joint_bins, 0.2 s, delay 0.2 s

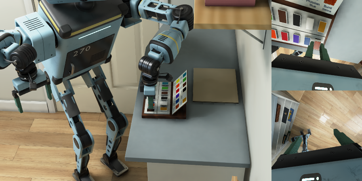R joints 15 118 25 107 118 -90 27, 420 -426 278, 0 0 -100, 0 -100 0, 110. L joints 125 20 -107 97 95 -75 125, 492 62 59, 0 1 -100, 76 -65 -1, 21. Torso joints 386. Base. Camera 1687 -822 1286, -66 44 -61, 59 81 -5

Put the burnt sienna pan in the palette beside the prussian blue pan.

128 128 128 128 128 128 128 255 127 127 125 127 127 131 128 35 128 128 128 128
